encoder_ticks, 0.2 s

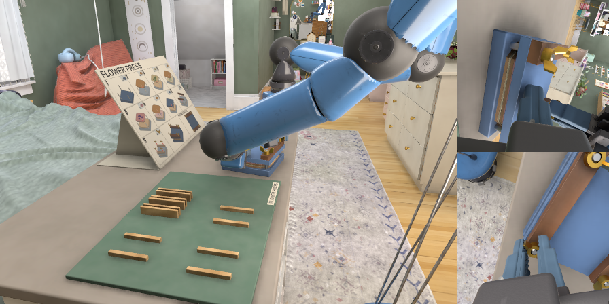R joints -2 1 100 0 -100 -117, 439 -201 73, 1 1 -100, 88 48 1, 15. L joints -15 28 35 71 -68 -21, 519 -104 59, -4 -90 -43, -2 -43 90, 0. Torso joints 752. Base. Camera 354 680 362, 24 -90 -36, -97 -25 -2
2027,2057,3181,2053,909,720,15,1879,2366,2442,2861,1269,1808,0,752,0,0,2048

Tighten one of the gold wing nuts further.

2029,2065,3172,2048,906,817,8,1873,2379,2402,2850,1297,1794,0,751,0,0,2048
